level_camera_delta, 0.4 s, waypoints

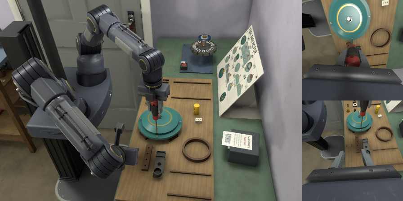R -129 746 594, 12 71 70, 99 0 -16, 50. L -33 747 798, 0 100 0, 93 0 -38, 33. Base. Camera 958, -4 66 75, 100 6 0

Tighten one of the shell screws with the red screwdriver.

R500500500500500500500 L498510501500560500467 B500500500
